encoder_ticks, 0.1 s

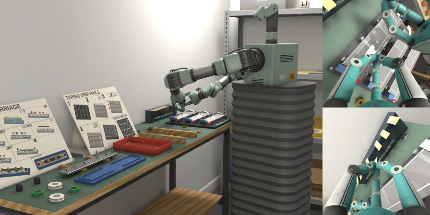R joints 80 20 -116 92 16 -65 -53, 682 -26 91, 88 24 -40, -39 -11 -92, 0, tips 0 -9 147, 6 4 146, -6 4 146. L joints 71 33 -82 82 -103 61 -63, 592 64 72, 16 -58 -80, -2 -81 59, 0, tips 0 7 147, 6 -4 147, -7 -4 147. Torso joints 436. Base. Camera -1116 2051 505, 68 -72 -16, -73 -69 0
2959,2270,730,3091,2231,1308,1446,0,0,-9,147,6,4,146,-6,4,146,2852,2422,1111,2984,881,2741,1328,0,0,7,147,6,-4,147,-7,-4,147,436,0,0,2048

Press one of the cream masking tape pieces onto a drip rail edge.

3004,2358,696,3258,2352,1264,1415,0,0,-3,144,-1,0,142,1,0,143,2857,2358,1105,2933,868,2735,1347,0,0,2,144,0,-1,144,-2,-2,144,436,0,0,2048
